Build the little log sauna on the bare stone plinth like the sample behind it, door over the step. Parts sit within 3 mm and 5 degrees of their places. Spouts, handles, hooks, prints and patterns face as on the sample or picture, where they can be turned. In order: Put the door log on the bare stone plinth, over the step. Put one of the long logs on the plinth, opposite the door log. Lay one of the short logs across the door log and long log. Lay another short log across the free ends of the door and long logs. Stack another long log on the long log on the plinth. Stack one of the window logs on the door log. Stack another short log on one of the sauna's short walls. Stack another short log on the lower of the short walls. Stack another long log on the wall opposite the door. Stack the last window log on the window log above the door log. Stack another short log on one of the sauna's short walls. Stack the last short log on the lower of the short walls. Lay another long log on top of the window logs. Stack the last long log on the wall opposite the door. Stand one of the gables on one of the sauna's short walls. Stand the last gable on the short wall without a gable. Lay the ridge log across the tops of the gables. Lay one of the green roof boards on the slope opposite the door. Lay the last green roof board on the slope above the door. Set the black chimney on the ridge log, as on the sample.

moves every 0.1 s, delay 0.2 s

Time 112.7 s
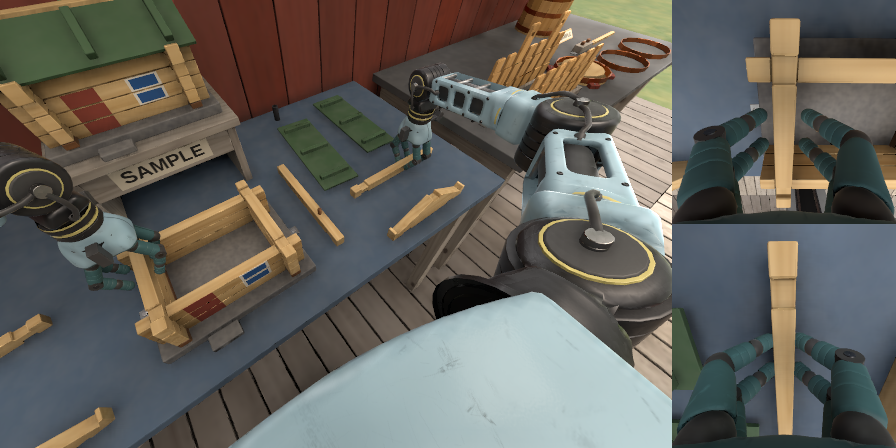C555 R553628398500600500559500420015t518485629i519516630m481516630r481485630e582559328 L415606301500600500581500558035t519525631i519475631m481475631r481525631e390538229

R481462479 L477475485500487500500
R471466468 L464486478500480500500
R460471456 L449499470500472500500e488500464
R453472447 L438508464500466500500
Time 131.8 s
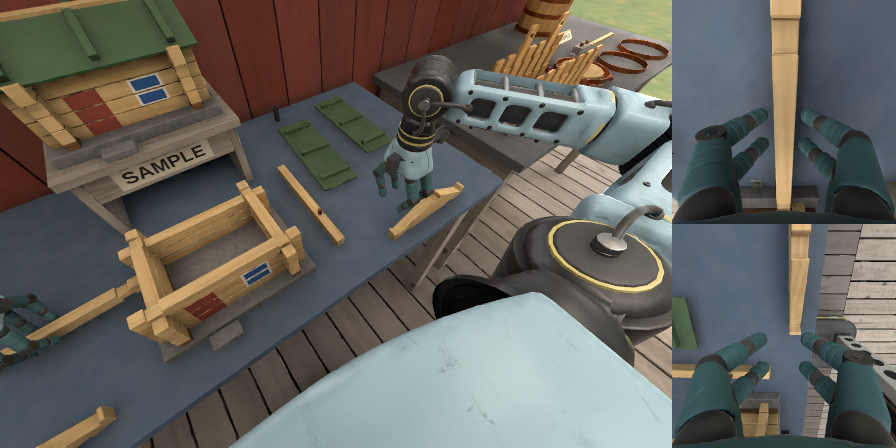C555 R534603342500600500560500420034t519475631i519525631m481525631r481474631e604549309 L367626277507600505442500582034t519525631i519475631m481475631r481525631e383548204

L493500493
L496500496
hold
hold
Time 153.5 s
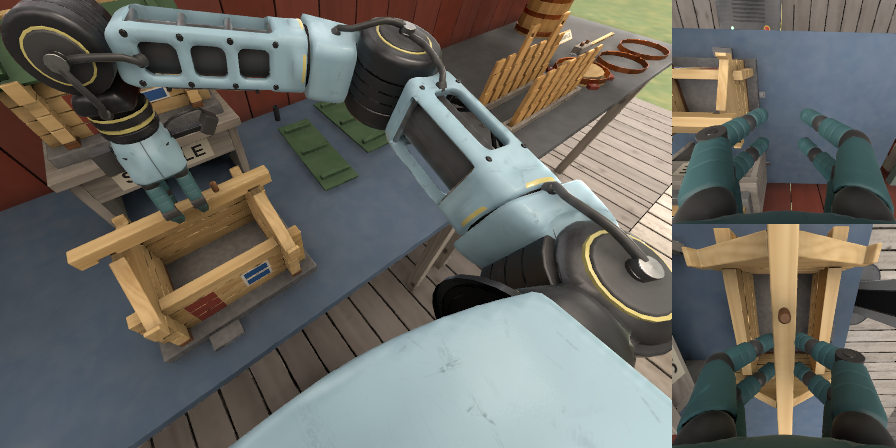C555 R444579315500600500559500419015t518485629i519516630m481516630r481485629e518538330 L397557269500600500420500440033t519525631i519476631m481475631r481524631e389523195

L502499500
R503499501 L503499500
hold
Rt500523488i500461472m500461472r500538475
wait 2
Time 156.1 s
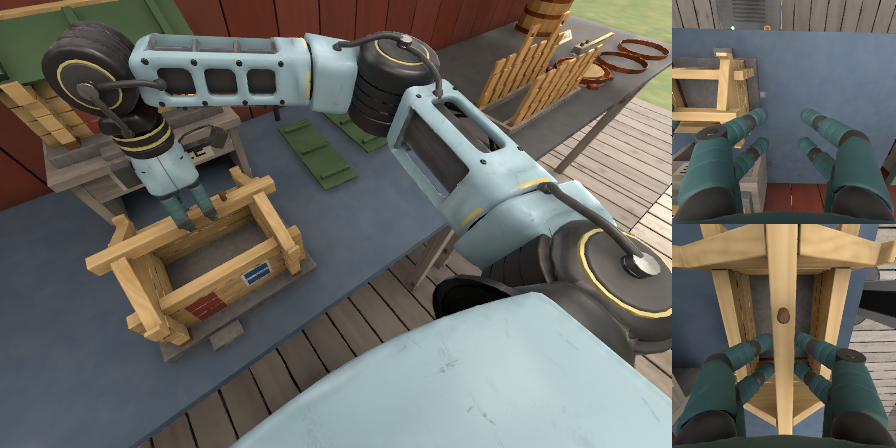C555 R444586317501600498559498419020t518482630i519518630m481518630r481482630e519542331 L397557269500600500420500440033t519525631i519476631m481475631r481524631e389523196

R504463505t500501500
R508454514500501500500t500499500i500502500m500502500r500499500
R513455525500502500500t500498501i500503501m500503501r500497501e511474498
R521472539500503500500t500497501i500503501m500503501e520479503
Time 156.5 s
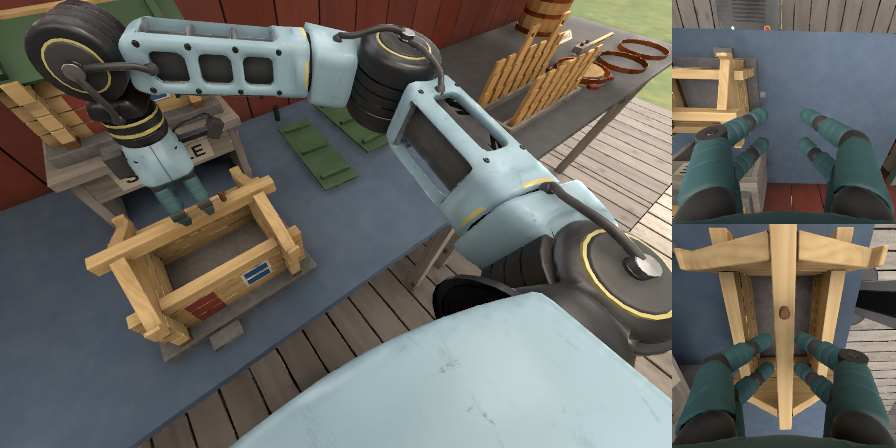C555 R444581317501600498559498419022t518481629i519519630m481519630r481481630e519539330 L397557269500600500420500440033t519525631i519476631m481475631r481524631e389523196

R528492550501504500500t500497501i500503501r500497501e528492509
R534513558501505500500m500502501e533505513
R538527561501506500500e536516515
R541535562501506500500m500501500e537520514
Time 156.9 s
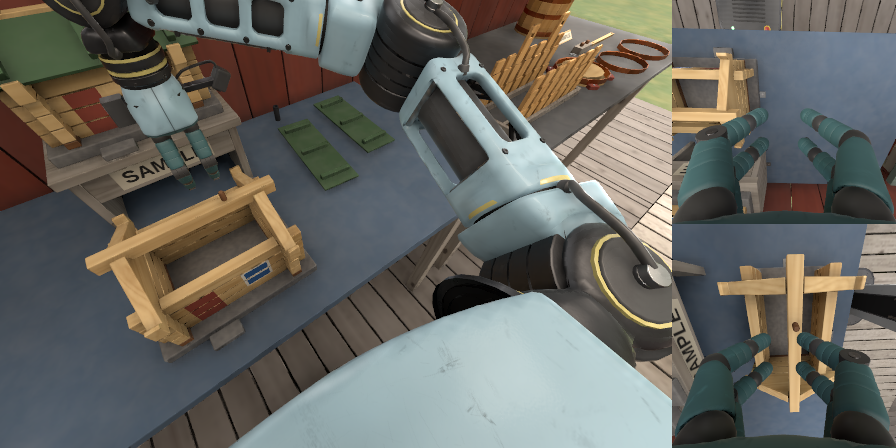C555 R449570328501600498556498417027t518479630i519521631m481522631r481479631e524533331 L397557269500600500420500440033t519525631i519476631m481475631r481524631e389523196

R543538560501506500500r500499500e537521512
R547539557501506500500e537521510
R550539555501506500500e539520507
R553540552501506500500e538519505
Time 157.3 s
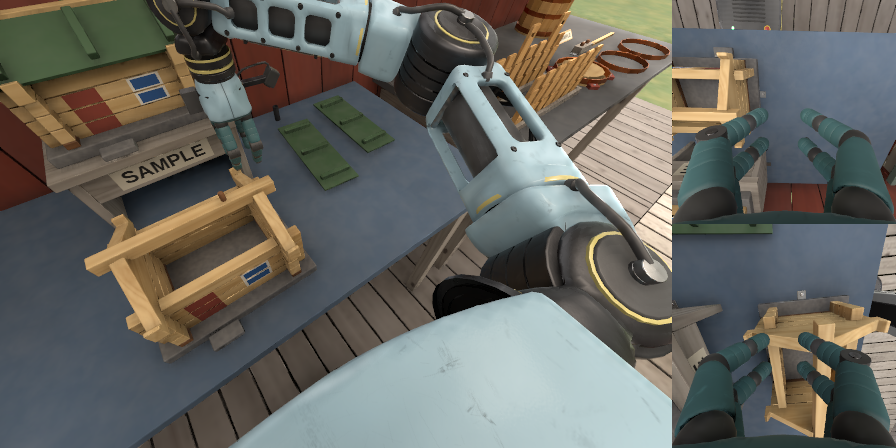C555 R461580347500600498551498414029t518478630i519523631m481523631r481478631e536538335 L397557269500600500420500440033t519525631i519476631m481475631r481524631e389523196

R556540549501506500500e540518502
R558539546501506500500e538515500
R561539542501506500500e539519498
R562539540501505500500
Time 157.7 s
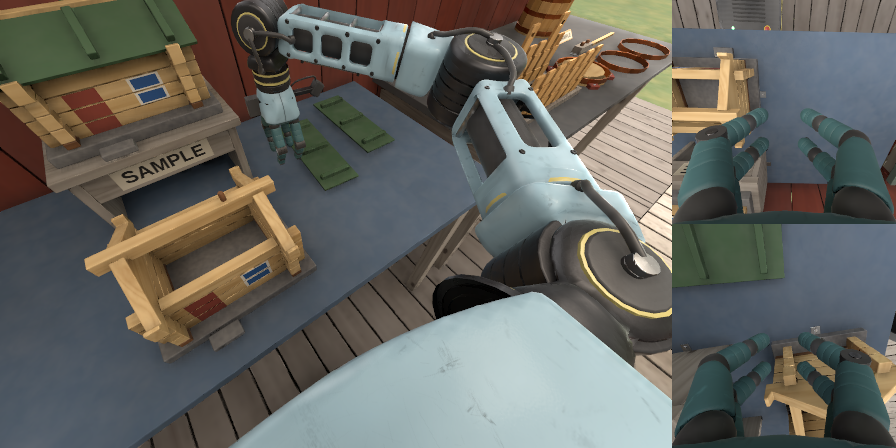C555 R477593365500600498545499411029t518478630i519523631m481523631r481477631e548544337 L397557269500600500420500440033t519525631i519476631m481475631r481524631e389523195

R563538537501505500500
R559534533501505499500
R553531527501505499500
R540528520
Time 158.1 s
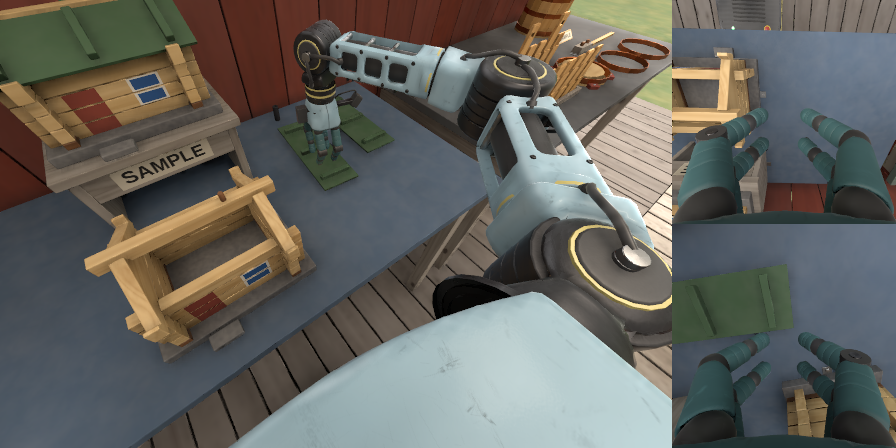C555 R496605378499600499540499408029t518478630i519523631m481523631r481477631e561550337 L397557269500600500420500440033t519525631i519476631m481475631r481524631e389523195

R527526513501503500500
R515521506
R507517502501501500500
hold
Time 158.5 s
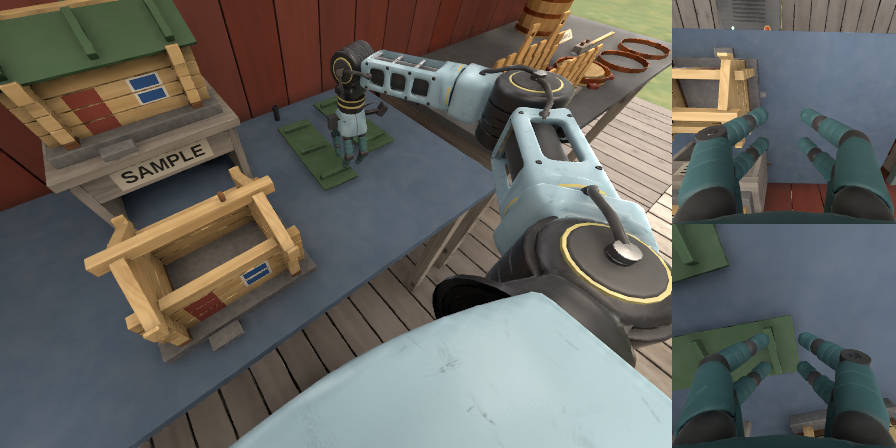C555 R510615386500600499536499407029t518478630i519523631m481523631r481477631e567553335 L397557269500600500420500440033t519525631i519476631m481475631r481524631e389523195

hold
R500501499
hold
hold
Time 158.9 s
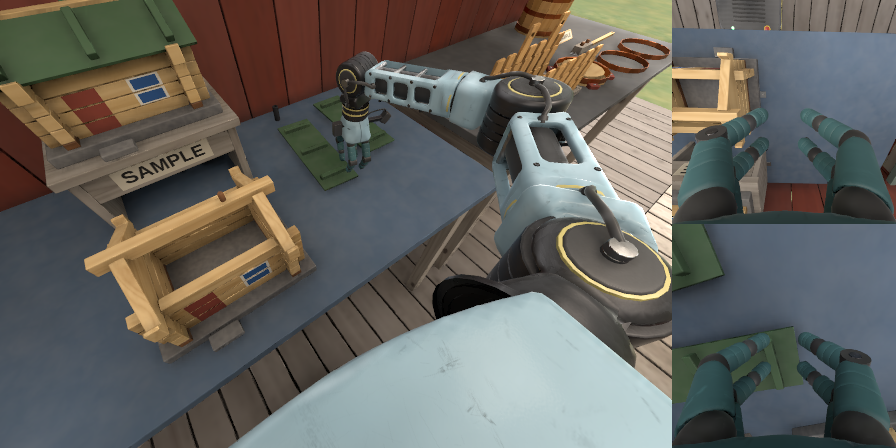C555 R512620387500600500535500406029t518478630i519523631m481523631r481477631e568555335 L397557269500600500420500440033t519525631i519476631m481475631r481524631e389523195

hold
hold
R499499498
hold
R499499498
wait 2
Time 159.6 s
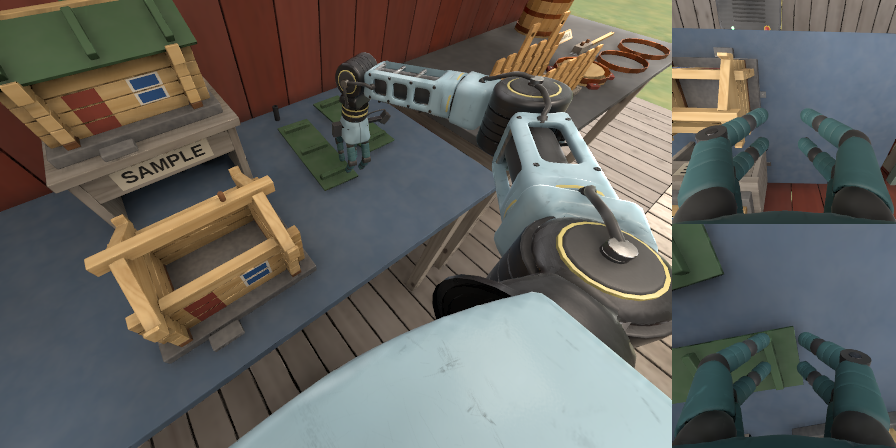C555 R512620387500600500535500406029t518478630i519523631m481523631r481477631e567555335 L397557269500600500420500440033t519525631i519476631m481475631r481524631e389523196

hold
B505494508
B515483522
R500501501 B526471537
B534464546
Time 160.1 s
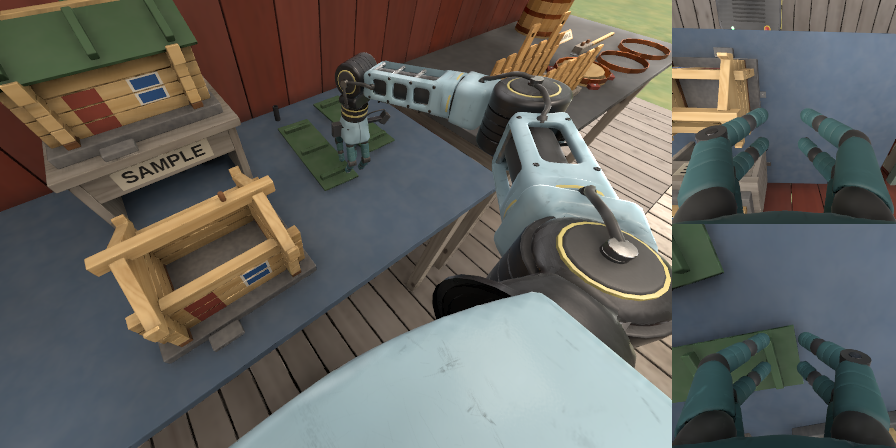C555 R512620387500600500535500406029t518478630i519523631m481523631r481477631e568555335 L397557269500600500420500440033t519525631i519476631m481475631r481524631e389523196

B536462548
B532466544
B522475533
B511487517
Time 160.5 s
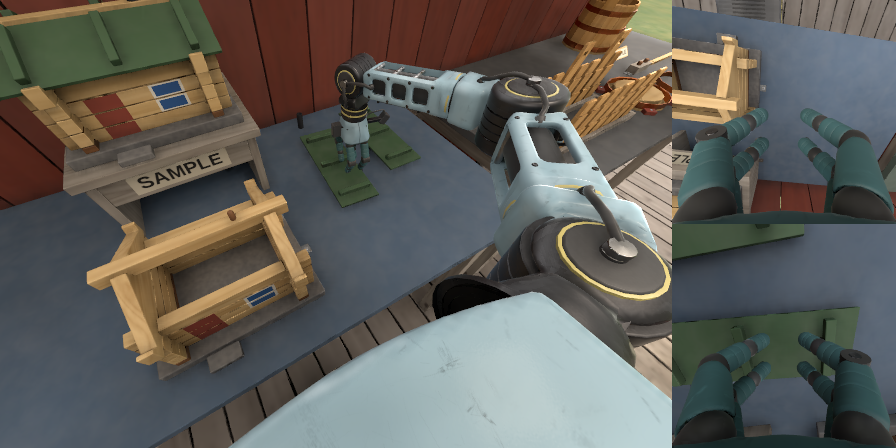C555 R511620387500600500535500406029t518478630i519523631m481523631r481477631e566555334 L397557269500600500420500440033t519525631i519476631m481475631r481524631e388523195

hold
hold
hold
hold
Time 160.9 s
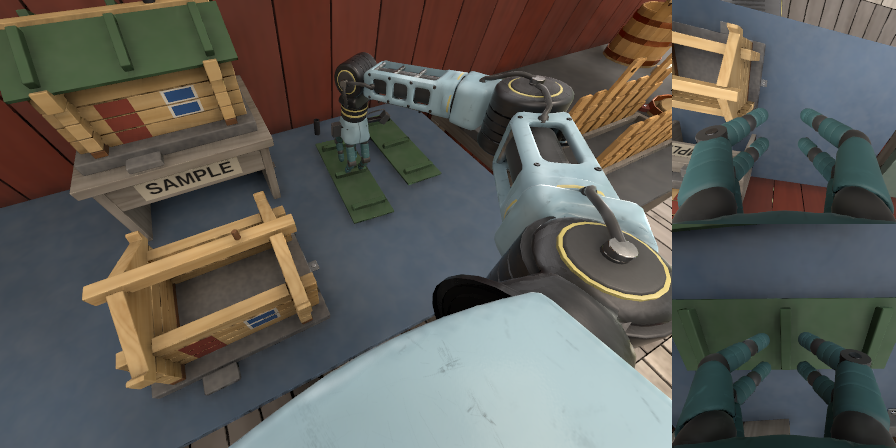C555 R512620386500600500535500406029t518478630i519523631m481523631r481477631e568555334 L397557268500600500420500440033t519525631i519476631m481475631r481524631e389523194

hold
hold
hold
hold
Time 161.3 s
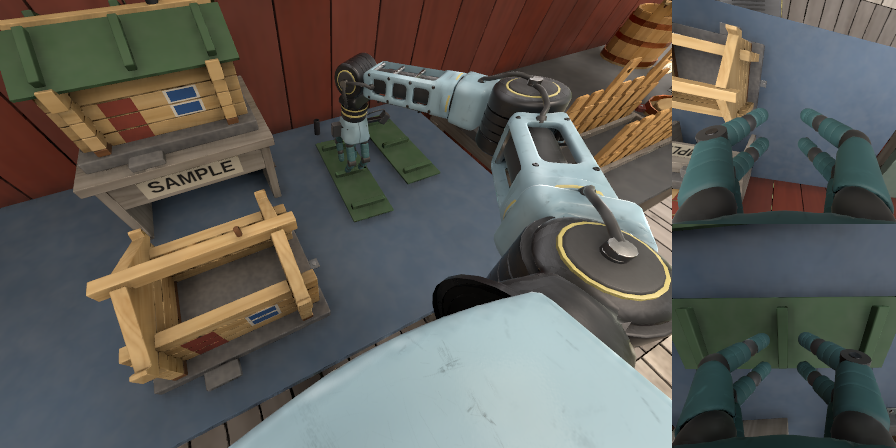C555 R512620387500600500535500406029t518478630i519523631m481523631r481477631e567555335 L397557269500600500420500440033t519525631i519476631m481475631r481524631e389523195

hold
hold
hold
hold
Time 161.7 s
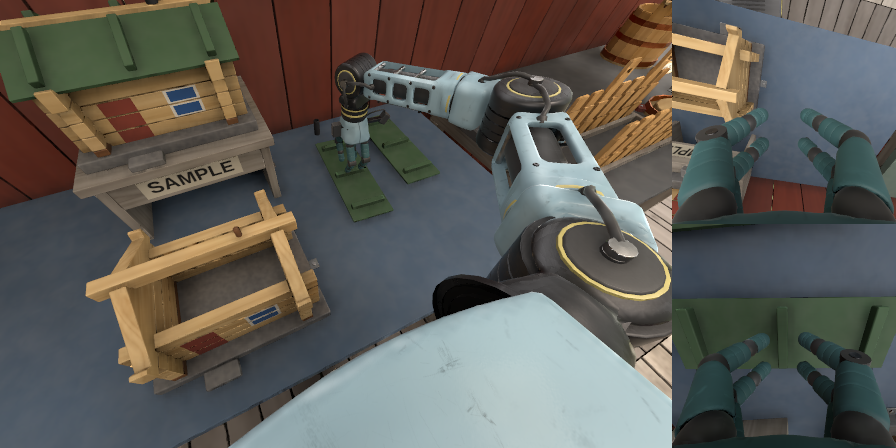C555 R512620387500600500535500406029t518478630i519523631m481523631r481477631e567555335 L397557269500600500420500440033t519525631i519476631m481475631r481524631e389523196

hold
R501501499
R501504500
R501509500
R501513500
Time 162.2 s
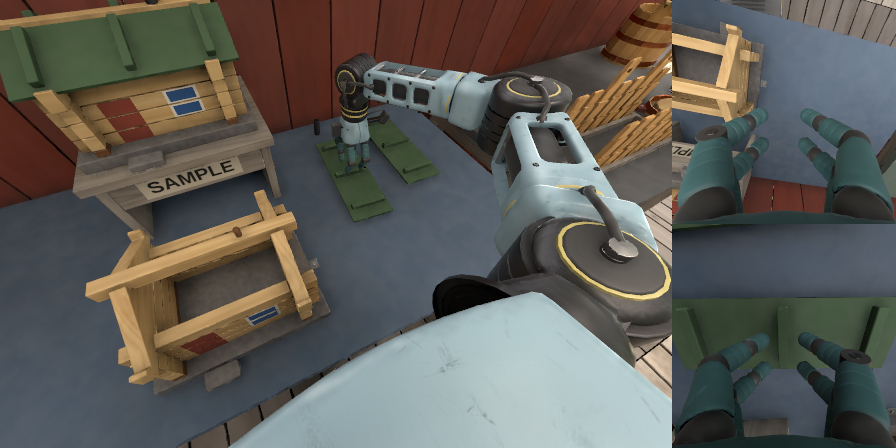C555 R512620387500600500535500406029t518478630i519523631m481523631r481477631e567555335 L397557269500600500420500440033t519525631i519476631m481475631r481524631e389523196

R501515500
R501516500
R501513499
R500510499
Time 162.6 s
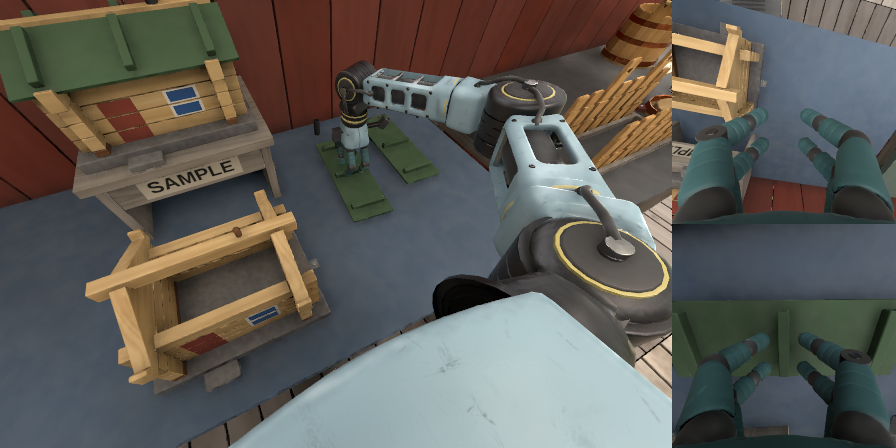C555 R512624387500600500535500406029t518478630i519523631m481523631r481477631e567556335 L397557269500600500420500440033t519525631i519476631m481475631r481524631e389523196

hold
hold
hold
hold
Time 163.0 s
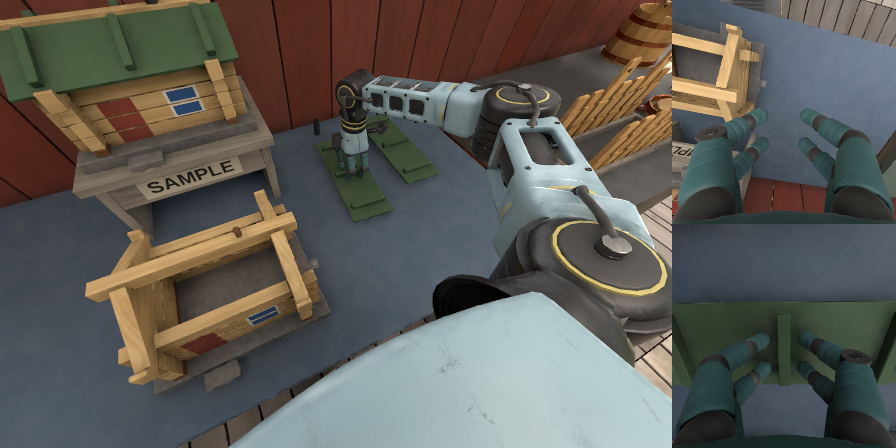C555 R512628387500600500535500406029t518478630i519523631m481523631r481477631e566558335 L397557269500600500420500440033t519525631i519476631m481475631r481524631e389523195

Rt500504500i500495500m500494500r500505500
Rt500511500i500488500m500488500r500511500
Rr500511500
Rt501502500i500495499m500495499r500504499
Rt501511496i500482492m500482492r500518492
